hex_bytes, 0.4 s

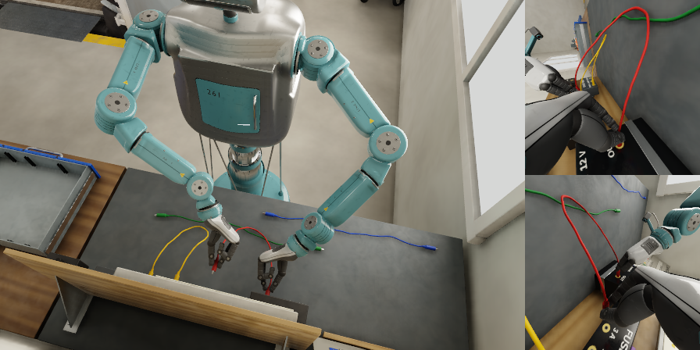R -121 948 305, -32 62 -71, 95 23 -23, 1, tips 16 34 125, 16 56 127, 6 45 64. L 20 1007 254, -16 60 -78, 97 -5 -24, 0, tips 17 -36 125, 16 -55 125, 7 -44 64. Base. Camera 1947, 0 85 53, 100 0 0

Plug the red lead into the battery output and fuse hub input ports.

80885F7EB7BD7E485CFFF8008008008008008008008008007B5813712800800800D357F88A18147EA75B808801803845800800800
